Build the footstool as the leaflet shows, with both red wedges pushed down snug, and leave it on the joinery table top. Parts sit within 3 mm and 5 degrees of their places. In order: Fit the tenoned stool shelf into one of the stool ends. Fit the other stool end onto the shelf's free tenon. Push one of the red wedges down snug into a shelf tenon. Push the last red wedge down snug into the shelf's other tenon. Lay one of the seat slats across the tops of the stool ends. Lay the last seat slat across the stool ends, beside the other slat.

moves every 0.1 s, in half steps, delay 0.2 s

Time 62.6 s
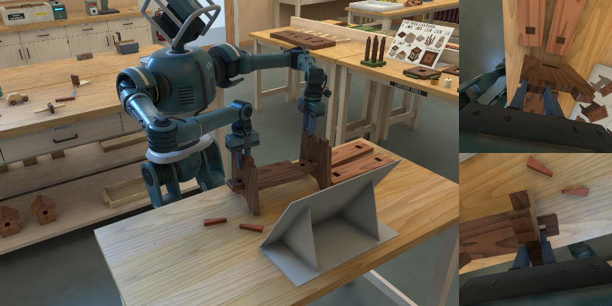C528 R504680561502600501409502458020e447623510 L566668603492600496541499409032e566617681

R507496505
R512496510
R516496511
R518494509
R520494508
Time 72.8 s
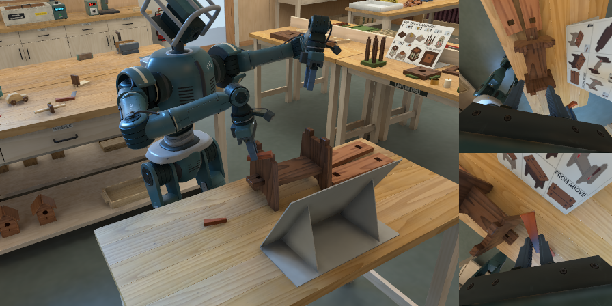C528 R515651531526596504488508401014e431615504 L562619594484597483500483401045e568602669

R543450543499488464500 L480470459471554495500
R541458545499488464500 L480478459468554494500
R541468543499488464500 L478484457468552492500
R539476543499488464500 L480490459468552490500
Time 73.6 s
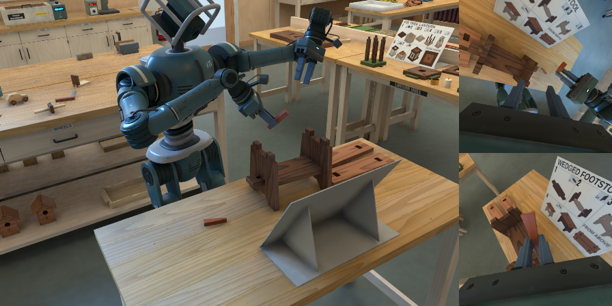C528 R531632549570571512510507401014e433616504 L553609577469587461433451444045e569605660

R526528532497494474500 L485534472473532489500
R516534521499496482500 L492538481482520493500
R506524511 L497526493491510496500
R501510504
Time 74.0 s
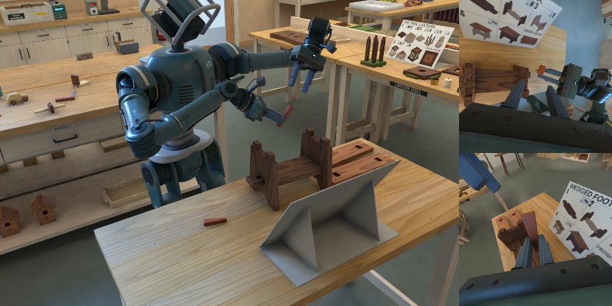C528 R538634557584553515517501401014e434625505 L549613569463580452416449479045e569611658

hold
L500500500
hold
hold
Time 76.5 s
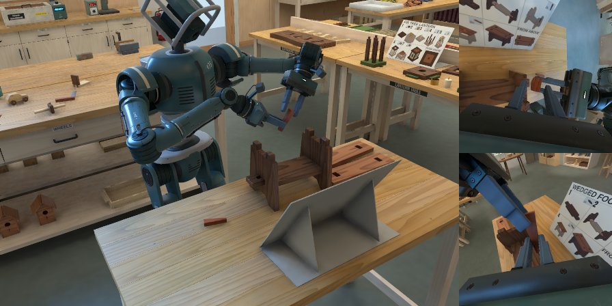C528 R539638558585550515517500402014e434629506 L541629560462579451415450485026e569619655

hold
hold
hold
R502500500500500500524
hold
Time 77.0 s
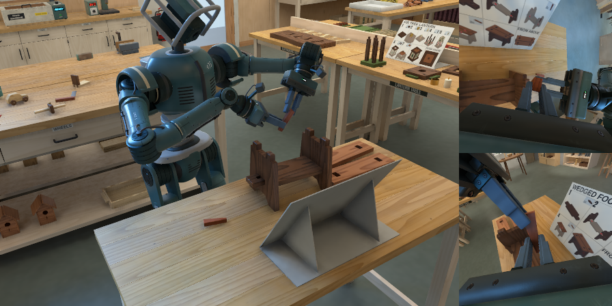C528 R539638558585550515517500402014e434629506 L541629560463579451415450485015e569619655

hold
hold
hold
hold
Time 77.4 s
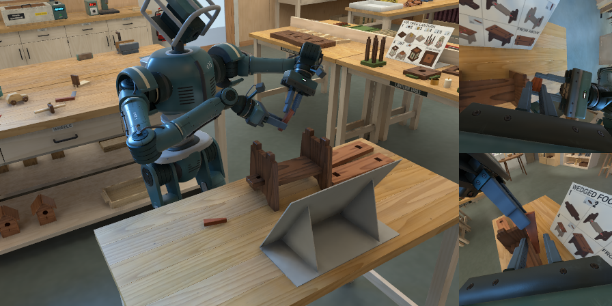C528 R539638558585550515517500402036e434629506 L541629560462579451415450485015e569618655

R487492498
R469482496
R451470491
R441466489
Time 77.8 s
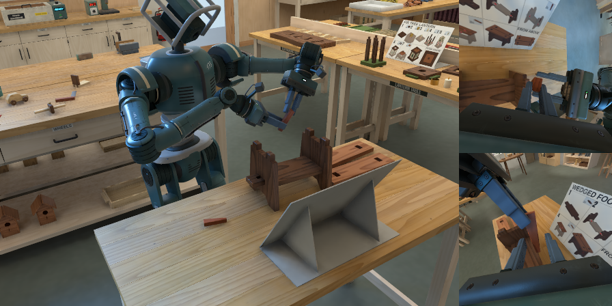C528 R538637558585550515517500402038e434629505 L541629560462579451415450485015e569619655

R449470491 L505488505500504498500
R471482495 L512470512499510494500
R490492500 L529458525496522489500
L549462542493538483500
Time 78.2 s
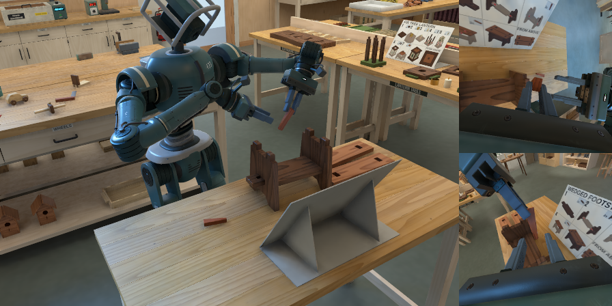C528 R527631556585550515517500402038e424625503 L542628561462579451414451487015e569618655

R500500500 L561476553490548478500
L566490557489552476500
L564502557490554478500
L564512557488554480500
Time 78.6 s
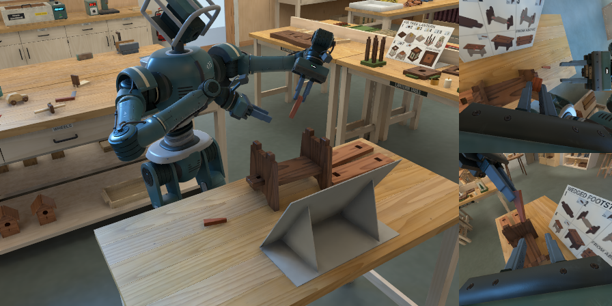C528 R526630556585550515517500402038e423624502 L554621571460582458408465519015e569616658

L564522557488554480500e501500524
L566532559488554480500e499506525
L564542559488554480500e499514518
Re498494498 L564558557486554482500e498518523
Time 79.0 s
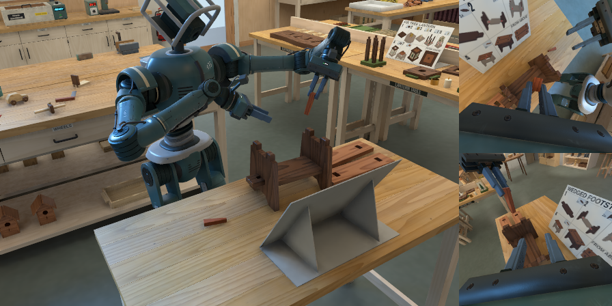C528 R526630556585550515517500402038e423624502 L566624581457584466417478551015e569616661

L561570552487552486500e497510527
R500500500 L554580547490546488500e497512525
L542590539492538489500e495520525
L532598530492530491500
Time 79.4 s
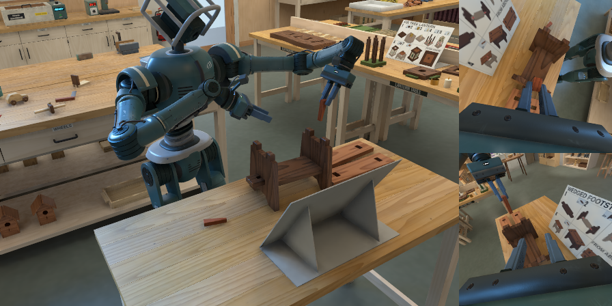C528 R526630556585550515517500402038e423623502 L580639594455586475443494582015e569620667

L523600522495520495500
L515594513497512496500
L505582505
L496568499500502498500
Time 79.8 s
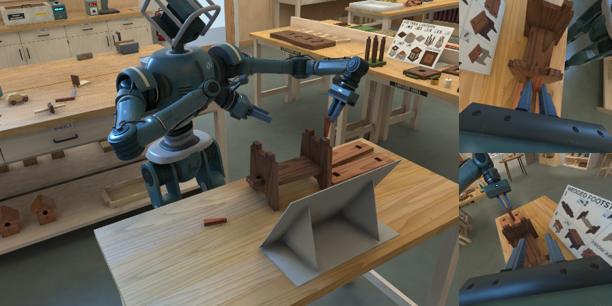C528 R526630556585550515517500402038e423624502 L585656598454586479456499590015e568624670

L489558496
L487550494
L491536496
L495516497
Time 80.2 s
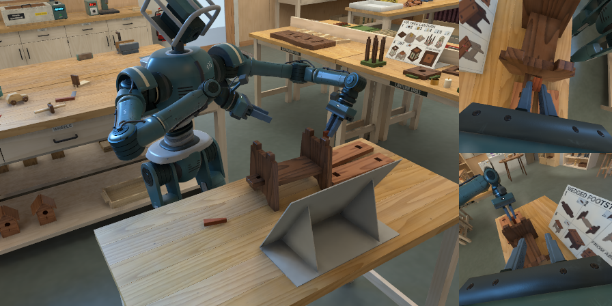C528 R526630556585550515517500402038e423623502 L584670598455587479458500591015e567630672

hold
hold
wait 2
L491504496
L484510491498502502500
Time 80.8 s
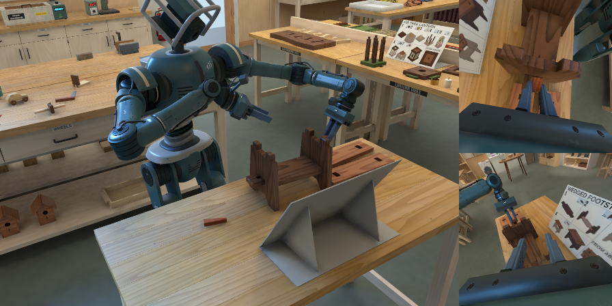C528 R526630556585550515517500402038e423623502 L583674597455587479457500591015e566632672

L484516491
L488518492
L493520495
L498518498
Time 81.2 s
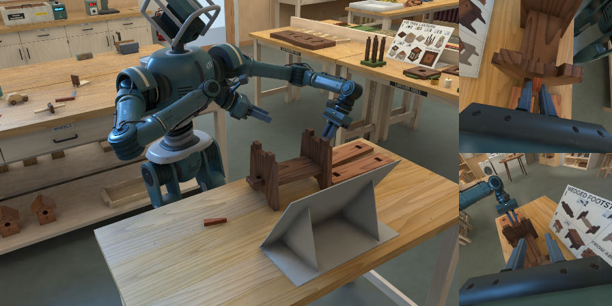C528 R526630556585550515517500402038e423623502 L580676596454586479458500591015e566633672

L500516500e500498500
L500514500
L500508500
hold
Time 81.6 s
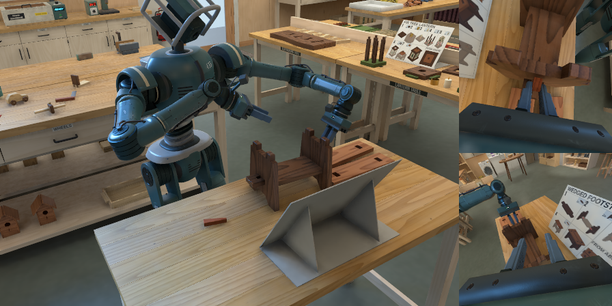C528 R526630556585550515517500402038e423623502 L580680595454586479458500591015e566634672

hold
hold
L500512500
L498526500500500502500
L498534498
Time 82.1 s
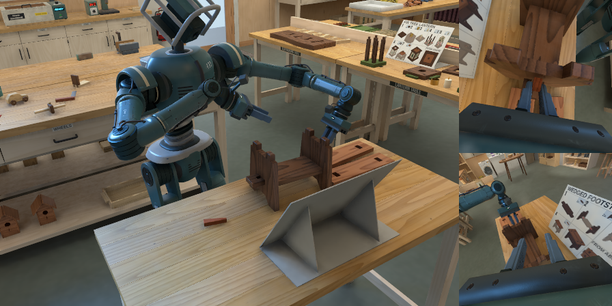C528 R526630556585550515517500402038e423623502 L580681595454586479458500591015e566634672

L498532498502500502500
L500526500
L500522500
L500518500
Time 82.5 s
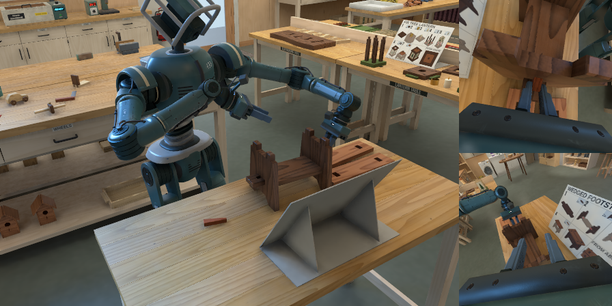C528 R526630556585550515517500402038e423623502 L579687595453586479458499591015e565636671

L498514500
L500508500
hold
hold
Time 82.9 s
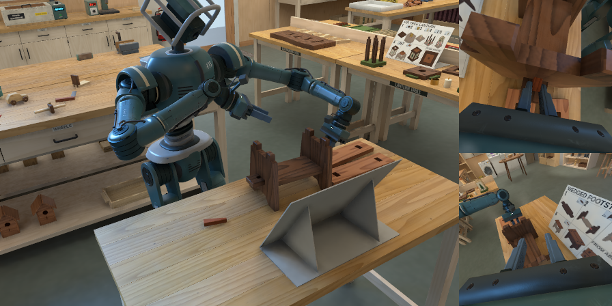C528 R526630556585550515517500402038e423623502 L579690595453586479458499591015e565638670

L500502500500500500525
hold
hold
hold
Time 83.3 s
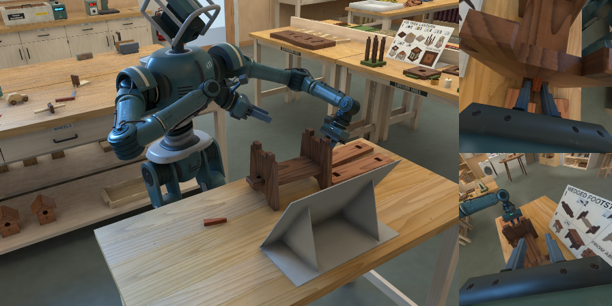C528 R526630556585550515517500402038e423623502 L579691595453586479458499591030e565638670

hold
hold
L505486503
L513464506
L524440510
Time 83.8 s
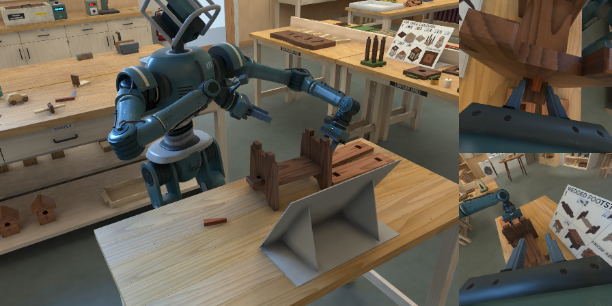C528 R526630556585550515517500402038e423623502 L579690595453586479458499591040e565638670

L531426512
R500500500500500500503 L533420514
R500500500500500500503 L529424513
R486506492498500509500 L520444510
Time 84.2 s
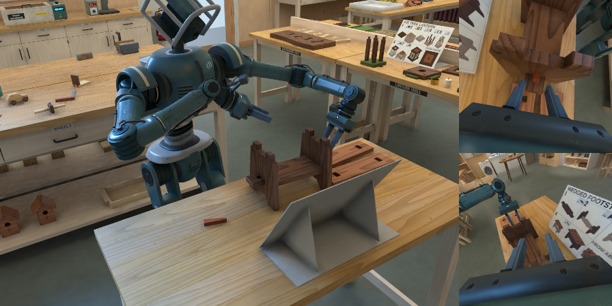C528 R526630556585550515517500402041e423623502 L585676598453586479458499591040e566632670

R464520480496500523500 L509472504
R445546470495500536500
R434572464494500542500
R430590463493500546500
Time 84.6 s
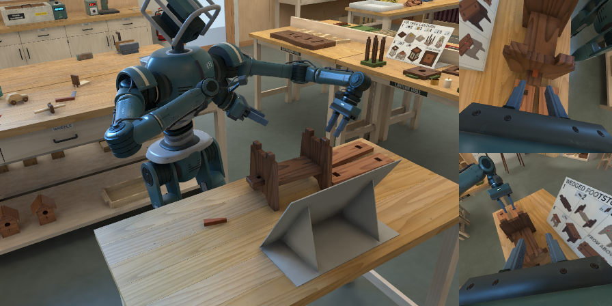C528 R520635552578562514517500401041e419620501 L588668599453586479458499591040e567630669

R428596463493500546500
R430598464492500544500
R432598464492500542500
R434596464494500542500
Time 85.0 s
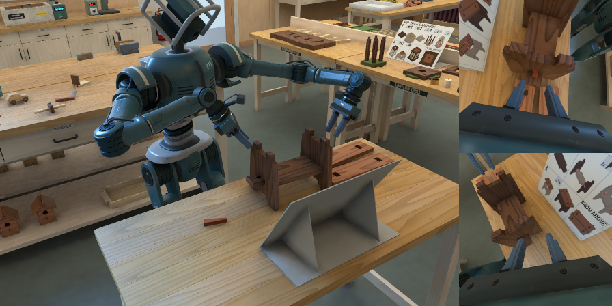C528 R507651545557581510517500401041e414620501 L588668599453586479458499591040e567630669

R434596466494500542500
R435598468493500540500
R437598467493500538500
R441596469493500536500
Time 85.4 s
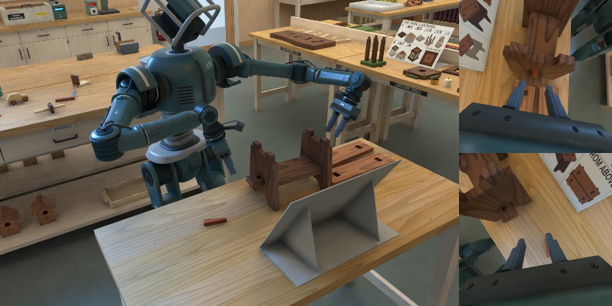C528 R494672538531595506518501402041e410624501 L588668599453586479458499591040e567630669

R446594472492502534500
R457584480495500527500
R471568487497500517500
R484544493498500509500
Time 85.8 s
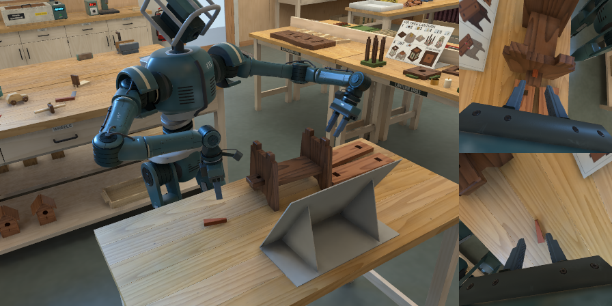C528 R481694531504600501517500401041e410630502 L588668599453586479458499591040e567630669

R495520497e504500499
R500504500 Le502492502
hold
hold
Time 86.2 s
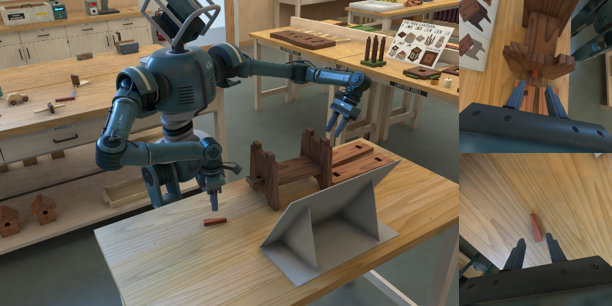C528 R479700530500600500517500401041e410631502 L588668599453586480458499591040e567629669

hold
hold
R508520500
R516540501
R515556503
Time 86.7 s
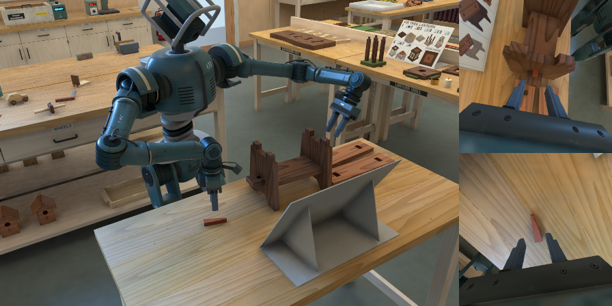C528 R479700530501600500517500401041e410631502 L588668599453586480458499591040e567629670

R509560502500498500500
R502558500
R500550500 L500500500
R500528500
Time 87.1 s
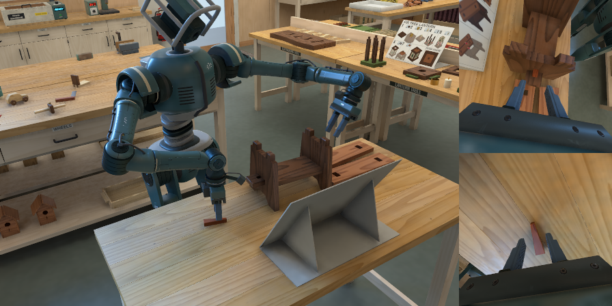C528 R482713531500600500518500402041e414637504 L588668599453586480458499591040e567629670

R500510500
hold
R500500500500500500460
hold
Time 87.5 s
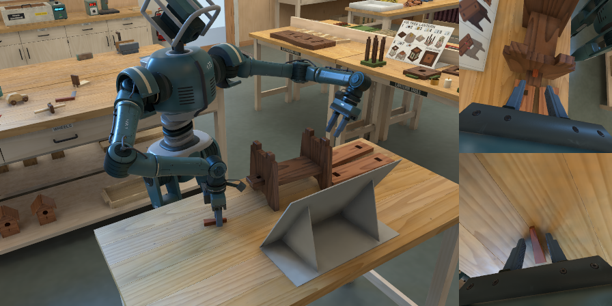C528 R482716531500600500518500402041e415639505 L588668599453586479458499591040e567629670

hold
hold
hold
hold
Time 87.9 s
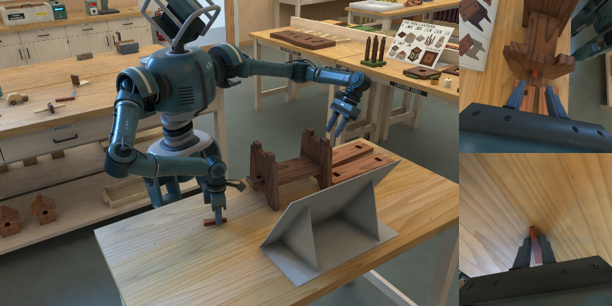C528 R482716531500600500518500402015e415639505 L588668599453586479458499591040e567629669

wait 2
R500474500
R500448500 L500498500500498500505
R502436500500506500500 L495486497500496502500
R506440499502514498500 L488472490500490502500
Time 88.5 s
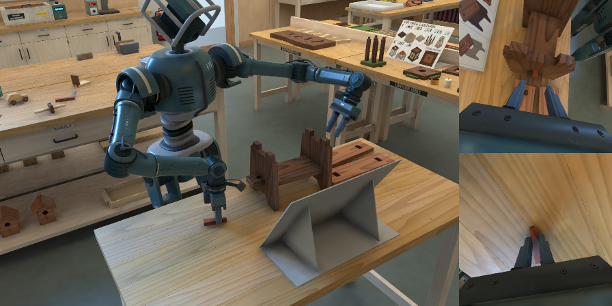C528 R482715531500600500518500402015e415638504 L588668599453586480458499591040e567629669

R512438500507530495500 L471456477503476506500
R518434499511548494500 L455446466503462507500
R522434498513558493500 L445444458504454511500
R524436497513560493500 L443446456505452513500
